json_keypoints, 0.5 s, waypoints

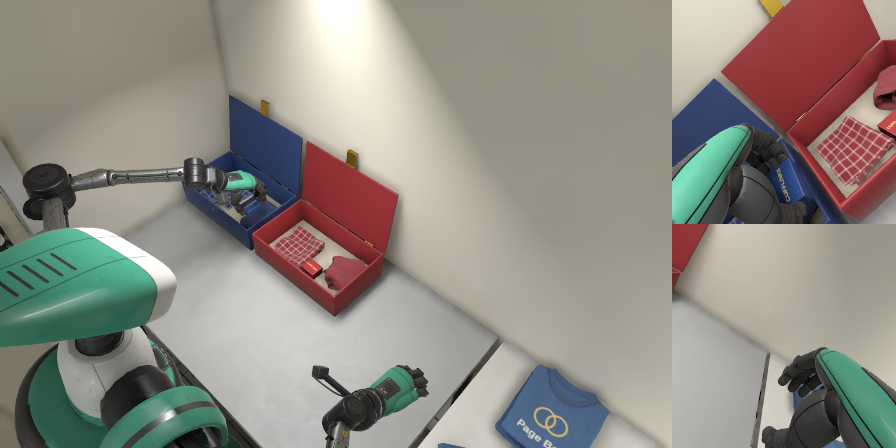R 475 -317 172, 33 0 -94, 94 0 33, 51, tips 15 14 125, 21 79 126, 4 79 125, -12 79 121, -28 81 110. L 551 349 174, 15 0 -99, -99 7 -15, 46, tips 16 -15 124, 21 -76 125, 4 -76 125, -13 -75 121, -27 -72 109. Base. Camera 66 -618 1205, 44 53 -73, 77 -64 -1
{"right": {"points": [434.9, -316.5, 285.5, 441.8, -316.4, 160.6, 508.4, -316.7, 184.2], "thumb": [15.4, 13.7, 124.5], "index": [21.2, 79.3, 125.9], "middle": [3.7, 79.4, 125.1], "ring": [-12.2, 79.5, 121.4], "little": [-27.6, 81.4, 109.5]}, "left": {"points": [533.0, 348.5, 292.9, 518.2, 351.1, 169.4, 583.3, 346.5, 179.1], "thumb": [16.1, -14.7, 124.5], "index": [20.5, -75.7, 125.5], "middle": [3.9, -75.6, 125.4], "ring": [-12.6, -75.0, 121.4], "little": [-27.4, -72.1, 109.2]}, "base": [0.0, 0.0, 0.000]}

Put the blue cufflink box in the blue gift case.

{"right": {"points": [434.8, -318.7, 284.9, 441.8, -318.2, 160.0, 508.3, -318.5, 183.7], "thumb": [15.5, 13.8, 123.8], "index": [21.2, 79.1, 125.8], "ring": [-12.2, 79.6, 121.4], "little": [-27.6, 81.6, 109.5]}, "left": {"points": [532.9, 346.0, 294.0, 525.1, 348.6, 171.5, 575.9, 345.0, 179.0], "thumb": [15.1, -30.7, 122.5], "index": [21.0, -67.5, 124.3], "middle": [3.9, -71.6, 125.4], "ring": [-12.8, -72.8, 121.1], "little": [-27.4, -71.9, 109.2]}, "base": [27.0, 24.6, 0.113]}
